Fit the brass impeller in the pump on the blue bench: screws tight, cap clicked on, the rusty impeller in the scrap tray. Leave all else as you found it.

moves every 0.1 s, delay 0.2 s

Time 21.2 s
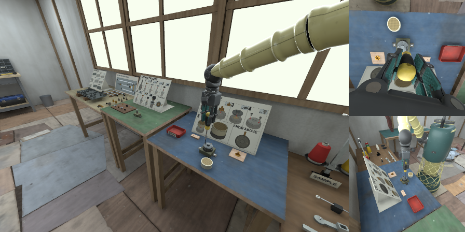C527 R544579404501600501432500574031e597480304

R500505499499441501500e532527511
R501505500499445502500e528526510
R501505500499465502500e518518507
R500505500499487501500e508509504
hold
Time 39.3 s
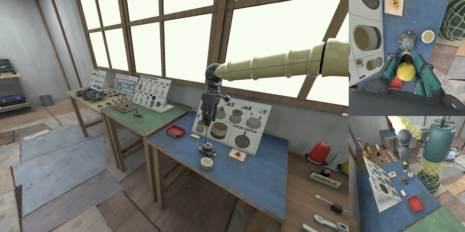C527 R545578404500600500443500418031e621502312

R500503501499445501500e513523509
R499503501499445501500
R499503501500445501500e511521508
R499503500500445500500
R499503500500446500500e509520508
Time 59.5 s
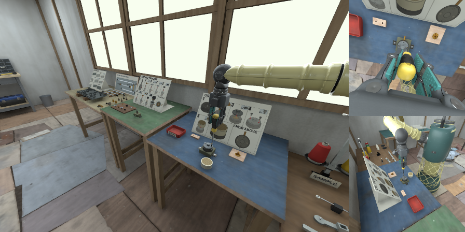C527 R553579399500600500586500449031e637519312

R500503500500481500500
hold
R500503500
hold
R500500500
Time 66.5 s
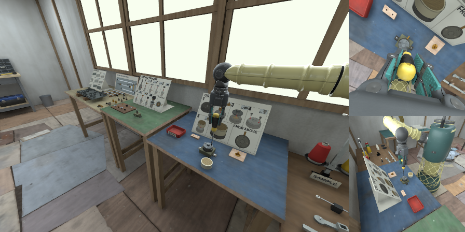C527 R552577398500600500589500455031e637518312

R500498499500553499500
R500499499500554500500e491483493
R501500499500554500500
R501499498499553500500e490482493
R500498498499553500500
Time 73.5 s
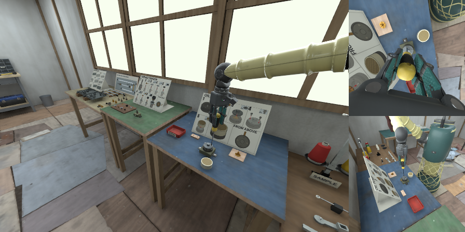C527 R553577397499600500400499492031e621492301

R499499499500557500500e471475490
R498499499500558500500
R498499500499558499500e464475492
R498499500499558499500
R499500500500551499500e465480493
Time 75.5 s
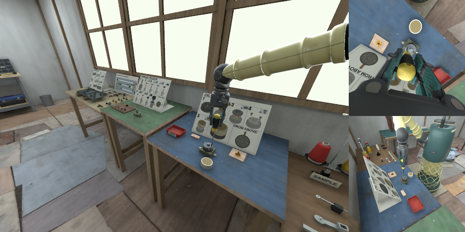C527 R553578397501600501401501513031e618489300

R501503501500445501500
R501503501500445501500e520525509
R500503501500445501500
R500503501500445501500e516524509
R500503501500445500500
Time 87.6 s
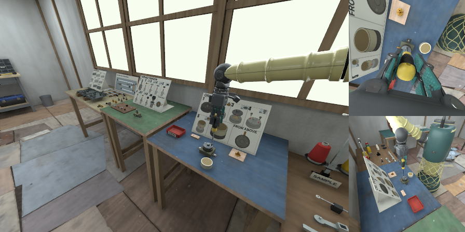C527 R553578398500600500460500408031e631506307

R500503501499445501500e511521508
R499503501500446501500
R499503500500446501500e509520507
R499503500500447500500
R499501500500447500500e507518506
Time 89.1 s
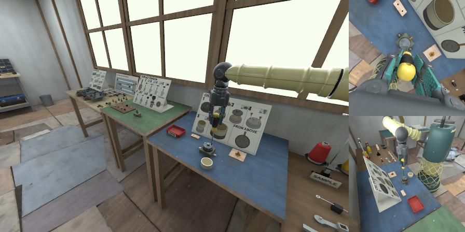C527 R552576398499600500599501490031e638521312

R512504485498540508500e522503478
R514507483499545510500e527505471
R515508482499548511500e529506467
R515508482499548511500e529507466
R515508482498548511506e528509465
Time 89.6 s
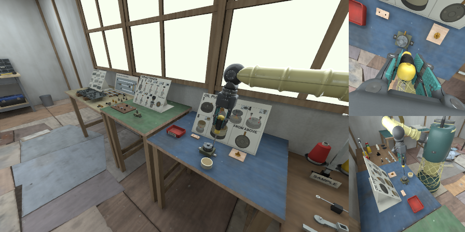C527 R558578391486599504569512429031e650523299

R515510482498546512500e527511464
R516512481498544513500e527514463
R517514479497540514500e529520461
R517517477496535516500
R517520478496530516500
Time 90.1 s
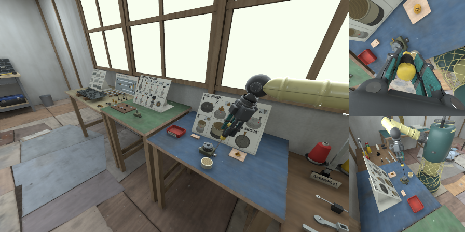C527 R566584382474595517494516402031e663528283

R515521480497526515500
R512521484497519510500
R510521486497511504500
R512522487495505498500
R515523486493501493500
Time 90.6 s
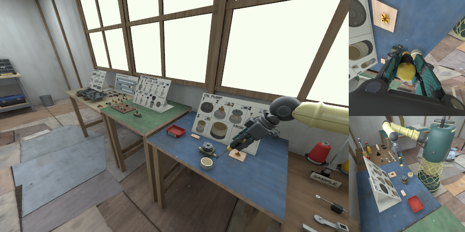C527 R575596371462587530440501420031e677545262

R518526485491500489500e500502503
R519529485490500487500
R517532486490500486500
R515532487490499486500
R512532490490499487500
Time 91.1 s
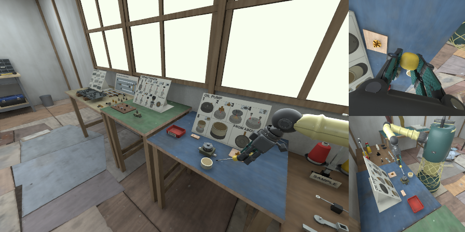C527 R584608363474594520438499422032e678547261

R509531493491500488500
R506526495492500490500
R503519497494500493500e492494518
R501512498497500495500
R501507499498500497520
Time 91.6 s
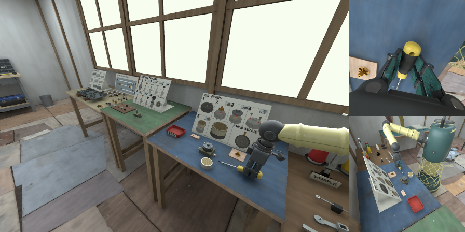C527 R590625358495600503438499422032e674542270

R500502500
hold
hold
hold
hold
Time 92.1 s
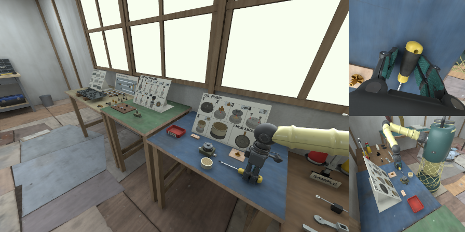C527 R591629358499600500438499422052e672541274

R499497500
R499492500
R498486501
R496482503
R490479509
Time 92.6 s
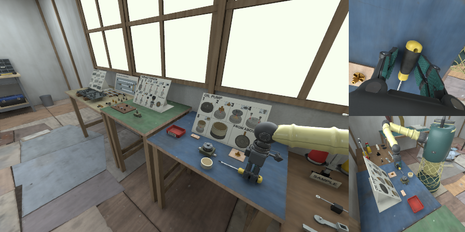C527 R590627358499600500438500422052e672540274

R484478517
R476480525e479480529
R470484530e474480536
R467486534e470479539
R465486535e467480539
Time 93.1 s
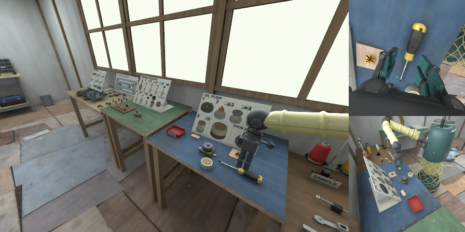C527 R582616367499600500438500422052e666532281

R464486536e466483538
R464486537e465486536
R465487536e465489535
R466487535501500500500e466491532
R470488531e470493527
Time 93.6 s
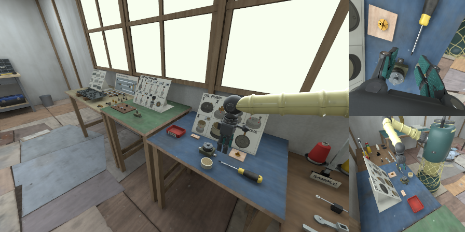C527 R563608386499600499438499422052e648522302

R475491525e474495522
R483493517e482497515
R489496511e490500509
R495498505e496500504
R499499501
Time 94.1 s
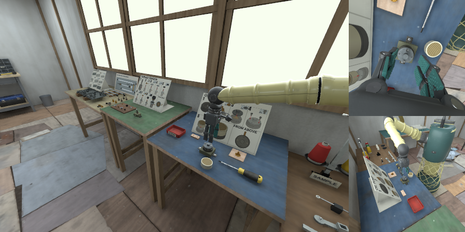C527 R549603400500600500438499422052e632518316

hold
hold
R500504500500500500482
R500510500
R500517500
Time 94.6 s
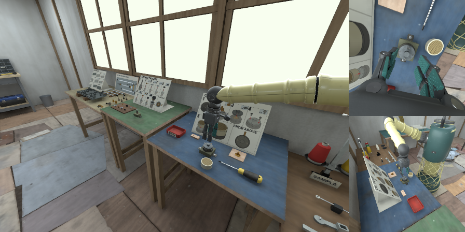C527 R549603401499600500438500422052e631518317

R499522500
R499523500e500510506
R499519500e499509506
R500512500e500505503
R500506499e500503502
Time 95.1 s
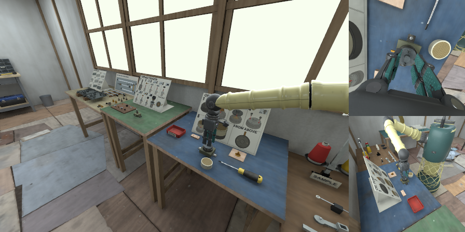C527 R549614401499600500438500421034e631522319

hold
R499501500
R499500500500500500466
hold
R500499500
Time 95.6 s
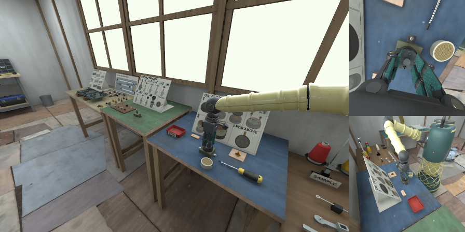C527 R548616401499600500438500421034e631523320

hold
hold
hold
R500498500
R500496500
R499495500
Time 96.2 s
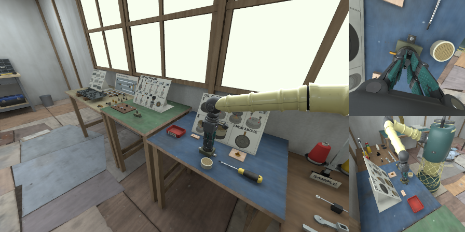C527 R549616401499600500438500421014e631523320

R499495500
hold
hold
hold
R500496500
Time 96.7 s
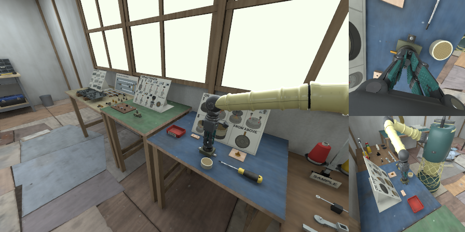C527 R549614401499600500438500421014e631522319

R499492500500501499500
R498489504500506499500
R496489511500513500500e492496504
R493493519500522500500e485496509
R491498525500530500500e478494513
R489501528500534500500e474494515
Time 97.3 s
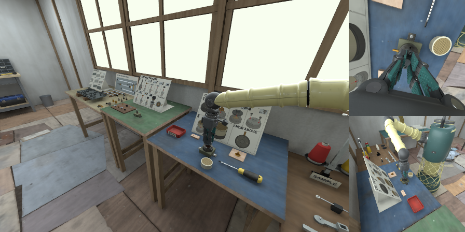C527 R548610403500600500431500428014e629520320

R489502529501536500500e472495516
R489503529501536499500e471496516
R489504529501536499500e471498516
R489506529501537500500e471500516
R490508528500537500500e471502516
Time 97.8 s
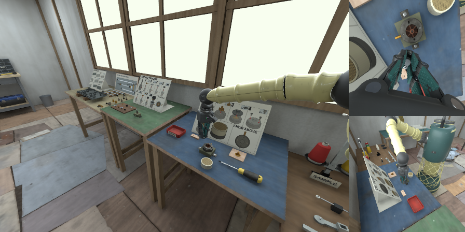C527 R542611420500600499401500490014e611517330

R490510527500535500500e471503515
R491512525501532499500e472504514
R492515519501525499500e479507512
R495518513501517500500
R498519507501509500500
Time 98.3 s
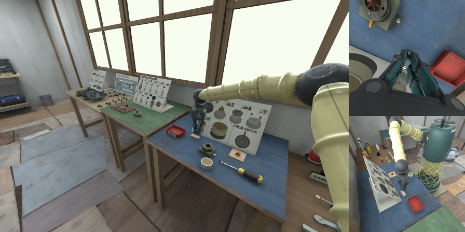C527 R537616433500600499412500548014e598519337

R499517501
R500511499
R500505499500500500520
hold
hold
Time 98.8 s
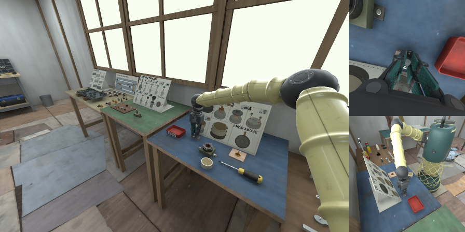C527 R535625437500600500421500562014e594523341

hold
hold
hold
hold
R500496500
R500491499500500500506
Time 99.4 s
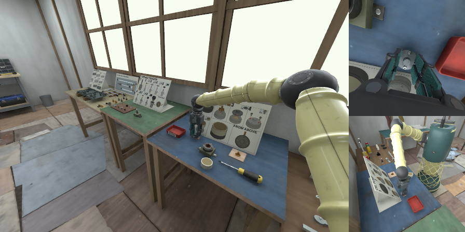C527 R535625437500600500422500562034e594523341

R503484494
R506479486e513486487
R511476475e522481480
R515476466
R519477458
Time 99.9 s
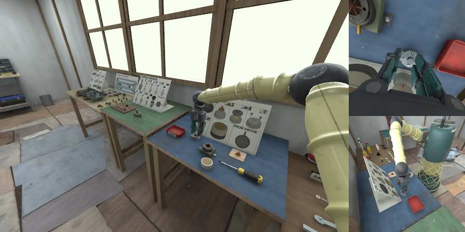C527 R537618432500600500422500562034e596519338

R521479453e534475465
R521482456e533480466
R518485463e527484471
R512489473
R506493483
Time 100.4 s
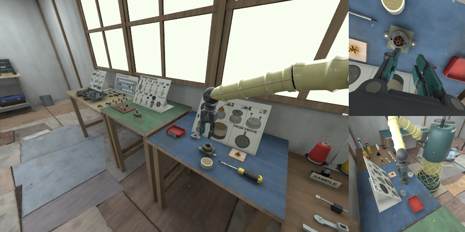C527 R548607410500600501422499562040e612505321

R503497492
hold
hold
hold
R500504500500499500488
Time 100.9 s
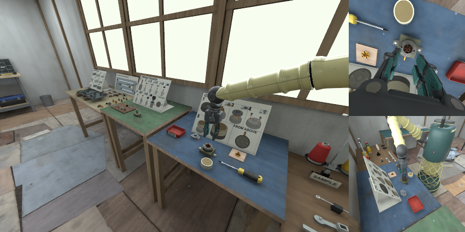C527 R551604404500600500422500562040e618502314

R500509500
R500517500
R500522499e501509506
R499521499
R499518500
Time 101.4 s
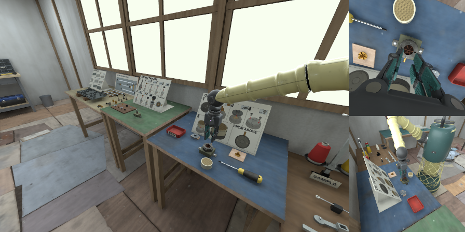C527 R551611404500600500421500561028e618504316

R499512500
R500506499
hold
R500500500
R499500500500500500472
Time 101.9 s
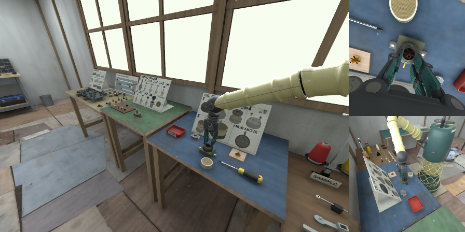C527 R551616404500600500421500561028e617506318

hold
hold
hold
hold
hold
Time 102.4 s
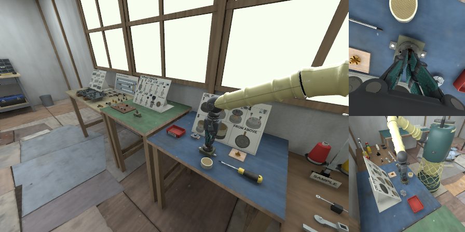C527 R551617404500600500421500561009e617506318

R500497500
R500495500
R500490500
R498485502e501497497
R492482508
R485483515
R475488525
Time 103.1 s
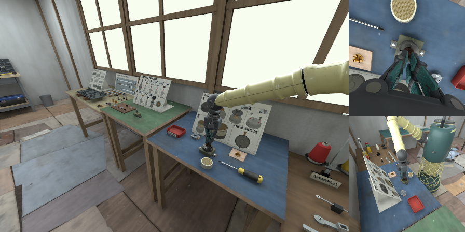C527 R550611405500600500421500561009e617505317

R467492533e468508525
R462495539e463512530
R461497540e459514530
R460498541e457516529
R460501541e456520528
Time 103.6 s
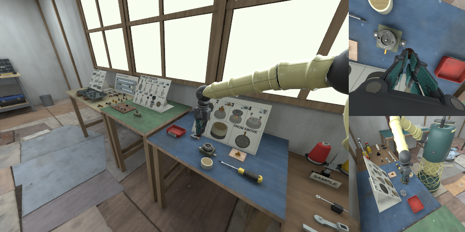C527 R537606419500600499421501561009e603507327

R460503541e455522527
R460506540e454526526
R462506538e455527522
R467506534e457527519
R476504525e468521513
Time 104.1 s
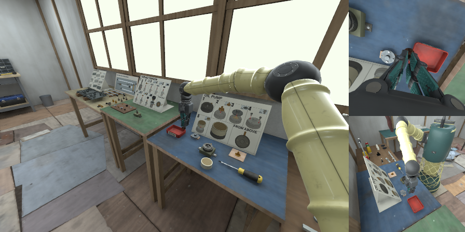C527 R513607443500600499421501561009e573523346

R485502516e480514507
R493500507
R498500502
hold
hold
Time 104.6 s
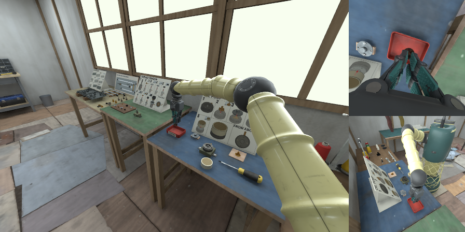C527 R503609452500600500421500561009e562529350

R500504500
R500509500
R500516500
R500522500
R500524500
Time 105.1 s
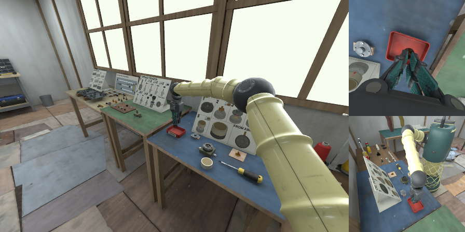C527 R503612453500600500421500561009e562530350

R500523500
R500518499e503509503
R500513499e504507502
R500507500
R500503500500500500517
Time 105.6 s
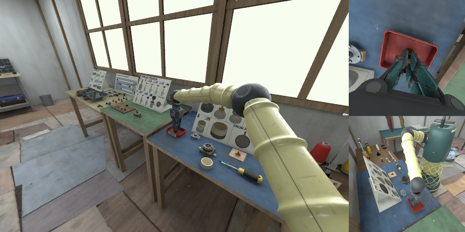C527 R503624453500600500421500561009e563536352

hold
hold
hold
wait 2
R500496500
R500492499
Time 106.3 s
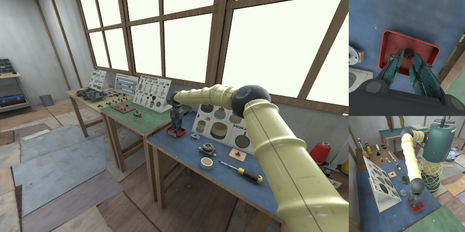C527 R503625453500600500421500561026e563536353

R501485498
R504480497500500500514
R512478492
R522481486
R533485480e538477485
